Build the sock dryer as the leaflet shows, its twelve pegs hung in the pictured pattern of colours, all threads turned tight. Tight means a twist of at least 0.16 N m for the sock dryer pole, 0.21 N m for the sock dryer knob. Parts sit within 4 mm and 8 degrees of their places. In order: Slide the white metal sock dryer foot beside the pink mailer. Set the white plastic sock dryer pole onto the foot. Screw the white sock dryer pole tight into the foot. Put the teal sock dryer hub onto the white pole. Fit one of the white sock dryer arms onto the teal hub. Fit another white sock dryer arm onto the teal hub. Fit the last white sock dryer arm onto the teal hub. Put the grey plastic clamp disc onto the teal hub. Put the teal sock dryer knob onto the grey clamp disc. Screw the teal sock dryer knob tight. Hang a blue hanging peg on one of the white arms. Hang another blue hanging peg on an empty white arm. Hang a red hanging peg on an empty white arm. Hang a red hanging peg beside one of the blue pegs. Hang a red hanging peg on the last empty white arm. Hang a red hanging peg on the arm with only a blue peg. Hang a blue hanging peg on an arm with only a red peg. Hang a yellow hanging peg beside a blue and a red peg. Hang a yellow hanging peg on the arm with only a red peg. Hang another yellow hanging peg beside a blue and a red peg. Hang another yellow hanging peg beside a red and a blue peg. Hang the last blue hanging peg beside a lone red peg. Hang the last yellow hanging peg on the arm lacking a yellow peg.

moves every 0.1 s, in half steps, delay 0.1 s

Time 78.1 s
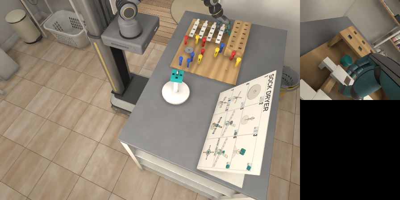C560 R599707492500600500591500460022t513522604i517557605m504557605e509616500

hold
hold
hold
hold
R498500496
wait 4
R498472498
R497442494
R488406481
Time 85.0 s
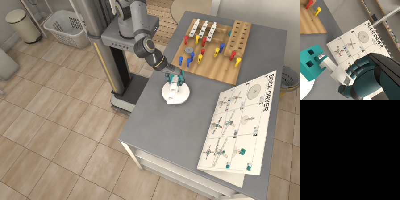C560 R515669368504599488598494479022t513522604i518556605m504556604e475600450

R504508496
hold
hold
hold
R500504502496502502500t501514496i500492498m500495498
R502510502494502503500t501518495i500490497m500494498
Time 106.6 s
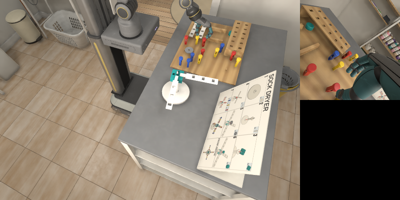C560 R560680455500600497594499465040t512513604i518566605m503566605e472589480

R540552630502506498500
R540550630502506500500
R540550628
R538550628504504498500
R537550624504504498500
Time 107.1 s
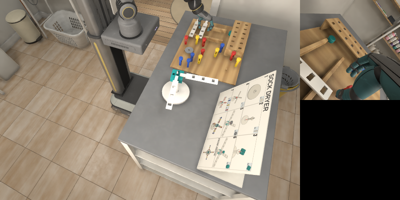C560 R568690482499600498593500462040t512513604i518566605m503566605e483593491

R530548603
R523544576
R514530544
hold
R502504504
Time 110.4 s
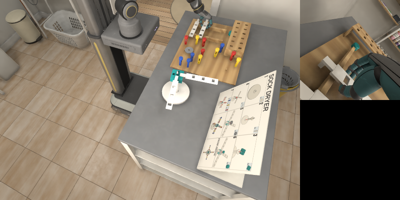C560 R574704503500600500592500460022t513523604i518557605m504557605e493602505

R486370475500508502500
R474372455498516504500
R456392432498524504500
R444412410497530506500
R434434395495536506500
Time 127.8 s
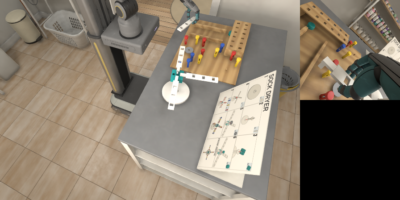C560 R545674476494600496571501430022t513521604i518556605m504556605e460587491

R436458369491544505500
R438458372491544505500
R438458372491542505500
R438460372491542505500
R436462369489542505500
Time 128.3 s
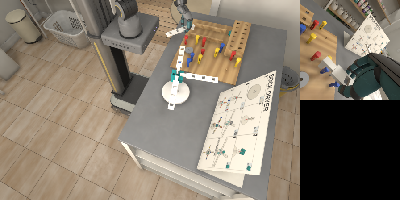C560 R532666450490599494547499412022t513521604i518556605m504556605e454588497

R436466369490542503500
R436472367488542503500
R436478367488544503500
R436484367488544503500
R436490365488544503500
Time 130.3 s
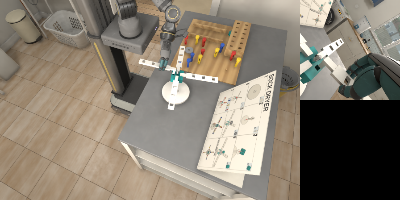C560 R503665389479597487482483403022t512521604i517556605m504556605e465589471

R500510498
R502508498
R502506500
R504504502
R506502505
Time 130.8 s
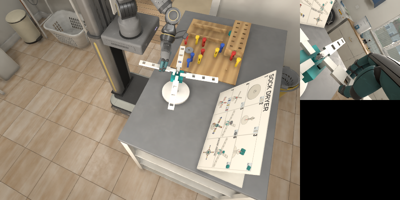C560 R503667389478597487483483403022t512521604i517556605m504556605e465589470

R506504505502500498500
R500508500509502491500
R495512493518504482500
R491516489522504476500
R491518487523502474500
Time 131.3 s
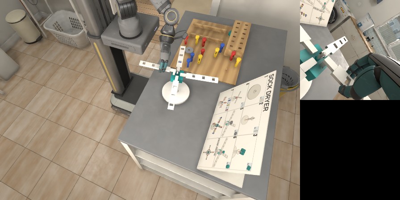C560 R503668389484598492481489402022t512522604i517556605m503556605e465589470

R495514491516500481500
hold
R500502498
hold
hold
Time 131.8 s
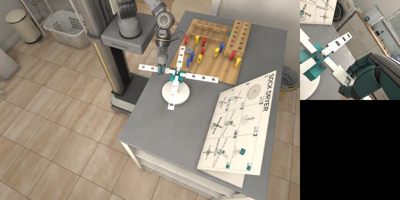C560 R502671388494600501480500402022t512522604i517556605m503556605e464589469

R504506498500502504500t502514496i500491497m500495498
R504512498499504506500t502517495i500489496m500494497
R506518499t502518495i500488497m500493498
R504520498
R502518500500500496500t503518495
R500514500499500492500t503514496i499491497m501495498
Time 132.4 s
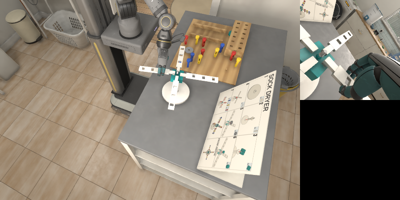C560 R502673388491600501478499402021t511522604i518555605m503556605e465590467

Rt501505499i500497499m500498499
Rt500499500i500501500m500501500
Rt500499500i500501500m500502500
Rt500498500i500502500m500502500
Rt500498500i500502500m500503500
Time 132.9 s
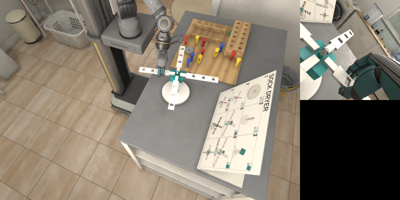C560 R502675388495600501478499402024t511520604i517556605m503557606e464590467

Rt500495500i500506500m500506500
Rt501493500i500508500m500508500
hold
hold
Rt501499500
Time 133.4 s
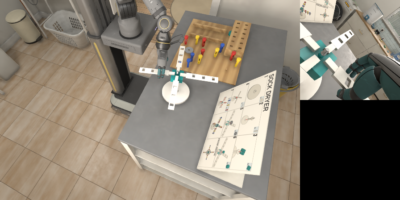C560 R502675388495600501478499402038t511514604i517564605m503565606e464590467

Ri500501500
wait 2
R500472500t501495500i500505500m500505500
R504442502t500489500i500511500m500511500
R511408515500498498500t500488500i500512500m500512500
R523396536
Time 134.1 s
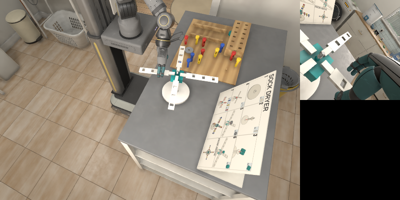C560 R502669389495600500478499402054t512506604i518573605m503573606e464589469

R542414566500494498500
R559448594500494498500
R572486609500492498500
R575510616500492498500
R575524618502492498500
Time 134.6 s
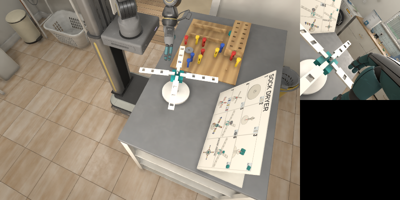C560 R512657405497600500482499402066t512500604i518579605m503579606e462587482

R575528620502492498500
R575530620502492498500
R575530620502492498500
R577530618502492498500
R577532618500490498500
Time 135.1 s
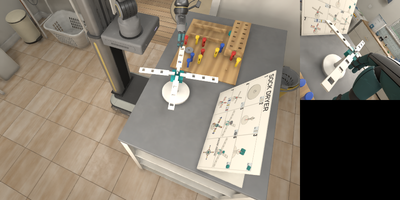C560 R527663430498600500487500401066t512500604i518579605m503579606e462587485

R575538616500490496500
R572548611500492496500e549512446
R559566594502494496500
R547584575502496498500
R534598549502496498500
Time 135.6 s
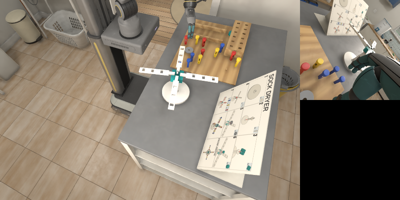C560 R542672452499600500493499400066t512500604i518579605m503579606e470589477

R521610530
R509614513
R504616504e568548456
R500604500e560546463
R500590500e551544471
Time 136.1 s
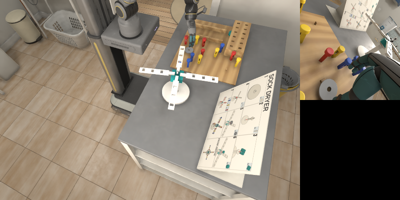C560 R545695458500600500494500400066t512500604i518579605m503579606e486597466

R498558500
hold
hold
hold
R500500498
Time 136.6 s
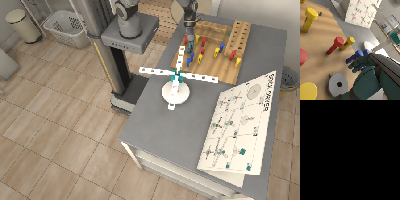C560 R545705458500600500494500400066t512500604i518579605m503579606e492603462

hold
R500506498
R500520500
R498532500t500507500i500494500m500495500
R498538500t500512500i500488500m500489500
R498530500t500513500i500488500m500488500
R498518500t500512500i500488500m500488500
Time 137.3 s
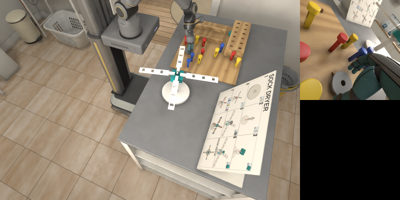C560 R545709458500600500494500400056t512505604i518573605m503574606e495605462

Rt500507500i500491500m500487499
Rt501502500i500499500m500500499
Rt501508499i500498499m500501499
Rt501514498i500496499m500500499
Rt500512499
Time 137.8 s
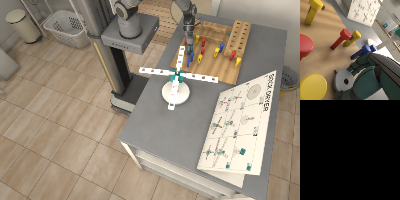C560 R545711458500600500494500400045t513510604i518567605m503568605e496606461

R500502498t500512499i500492500m500495500
Rt500511499
Ri500492499
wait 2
R500474498
R501446494500498500500
R502410476500496500500
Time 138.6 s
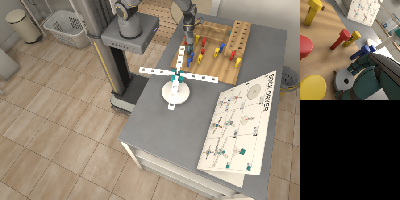C560 R545709458500600500494500400044t513511604i518567605m503568606e496606462

R502390458500492500500e424444517
R504382434500488500500e416444518
R504382420500486500500
R504386410500484500500
R501390406500484500500
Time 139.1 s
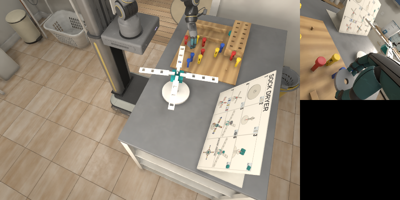C560 R546687447500600500501500400044t513511604i518567605m503568606e481595465

R493396401500480500500
R484406394498478500500
R471420385498474502500
R459436380498472502500
R446456374498468500500
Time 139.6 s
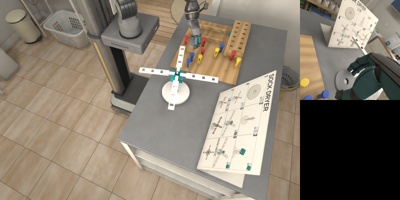C560 R543668426500600500516500401044t513511604i518567605m503568606e469589473

R435472375498466500500
R427486375498466500500
R423494376498466500500
R423498378500466500500
R427502383500466500500e471512443
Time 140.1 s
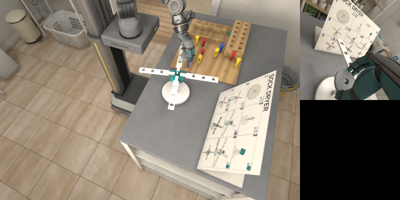C560 R530663400500600500539500408044t513511604i518567605m503568606e463588474

R441512406498472500500
R458520434498480500500
R479520466
hold
hold
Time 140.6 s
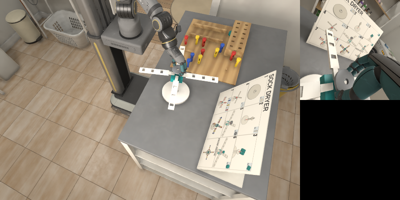C560 R520666385500600500553500415044t513511604i518567605m503568606e459590464

hold
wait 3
R502500502
hold
hold
hold
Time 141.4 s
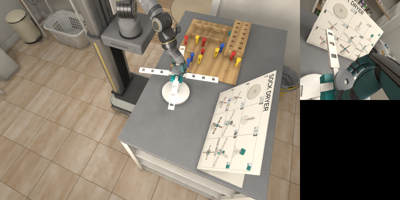C560 R520666385500600500553500415044t513511604i518567605m503568606e459591463

hold
R502506498500500504500
R502512498497498508500
R502520498
R502524498
R502526500
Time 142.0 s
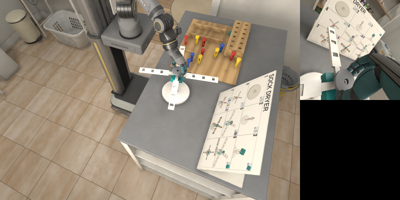C560 R520668385497600499554501416044t513511604i518567605m503568606e460591462

R500526500t500509499i499495500m501497499
R500518500t500503500i500498500m500499500
Rt500499500i500501500m500501500
Rt500499500m500502500
Rt500498500i500502500m500502500
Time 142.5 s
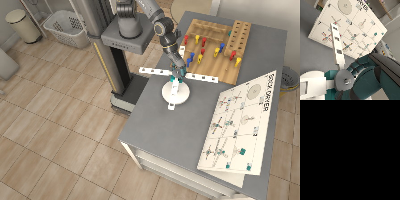C560 R520672385497600499554500416046t512509604i518568605m503568606e460592461

Rt500498500i500503500m500503500
Rt500495500i500506500m500506500
Rt500493500i500508500m500508500
Rm500506500
hold
hold
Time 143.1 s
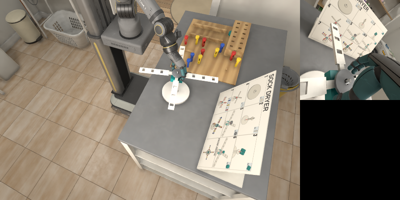C560 R520672385497600499554500416061t512503604i518576605m503577606e460592461

hold
R502472500t500503500i500497500m500498499
R506446505500502498500t500505500i500495500m500496499
R523426528499506492500i500495500m500495500
R545432554497512486500t500505500i500495500m500495500
R567464583498516480500t500505500i500496500m500495500
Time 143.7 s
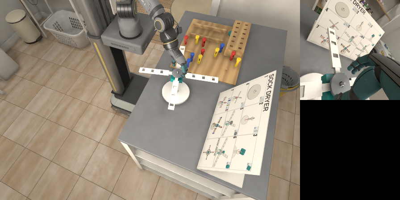C560 R521666386498600498553500415056t512505604i518573605m503574605e460590464

R579502598496520476500t500503500m500499500
R585530604497522472500t501508500i500495500m500498500
R586542607497522470500t500501500i500499500m500499500
R588546609499522470500t500505500i500497500m500497500
R588548609501522470500t500498500i500502500m500499500
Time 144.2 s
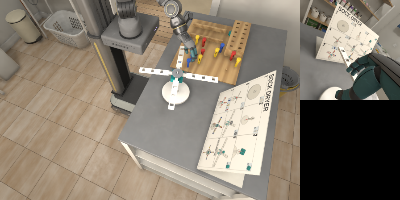C560 R536665405514599495540489409044t513512605i518567605m503570605e463588476

R588548609501522468500
R588544607501522468500i500502500e536512461
R588544607501520466500
R590542607503520466500
R590544607503520466500
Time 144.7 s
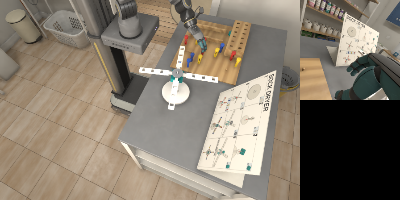C560 R555674427533594491522483404046t513510605i518569605m503569605e469590471

R588546607505520466500
R586548609505520468500
R584548606507518469500
R581546602507516471500e606590464
R575544595507514472500e601630427
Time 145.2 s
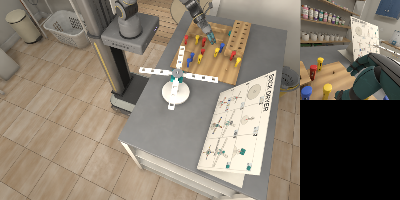C560 R574683450552584488505483402046t513510604i518569605m503569605e488600462

R576540594507514472500e599674413
R578540594509516469500e596702437
R583542598511518467500e590708486
R585546600511518467500e579694536
R585548602511516467500
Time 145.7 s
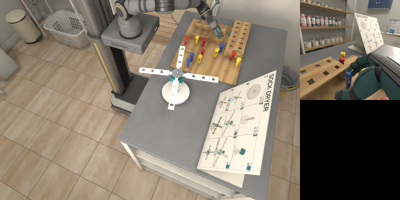C560 R591692470567573486491489401046t513510604i518569605m503569605e509633451

R583550602509514467500
R568556587509510471500e532630604
R549562561506506480500e514610584
R525556532503504488500e501580554
hold
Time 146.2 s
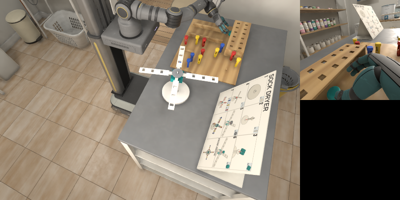C560 R607703490578560483479499402046t513510604i518569605m503569605e519663469

hold
R502500498
hold
hold
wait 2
R498498498
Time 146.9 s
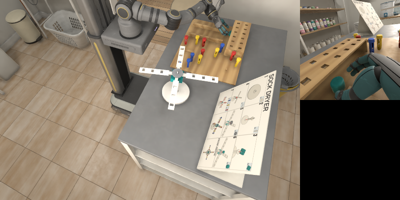C560 R608707492580558483479500402046t513510604i518569605m503569605e519668473

hold
hold
R498498498
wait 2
R513508493
R525518490t500503500i500497500m500497500
R535524489t500509500i500492500m500492500
R533524489t500512500i500488500m500488500
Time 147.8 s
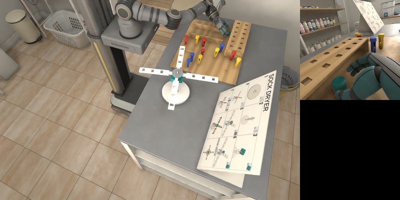C560 R611708491580558482479500402043t513511605i518567605m503567605e519668474

R523516492t500511500i500488500m500488500
Rt500505500i500494500m500495500
Rt500503499i500498499m500502500
Rt500509497i499495498m500502499
Rt500513496i499492497m500500499
